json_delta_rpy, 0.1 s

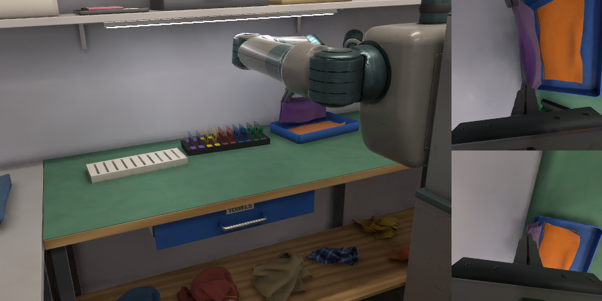R 805 -262 145, 57 5 -82, -82 -8 -57, 2. L 785 -65 144, 57 6 -82, -82 -8 -57, 2. Base. Camera -659 789 534, 87 -35 -34, -39 -92 -4

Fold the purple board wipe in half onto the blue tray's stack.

{"right": {"position": {"x": -2.2, "y": -0.5, "z": -4.8}, "grip": 0.03}, "left": {"position": {"x": -2.3, "y": -0.6, "z": -5.7}, "grip": 0.04}}
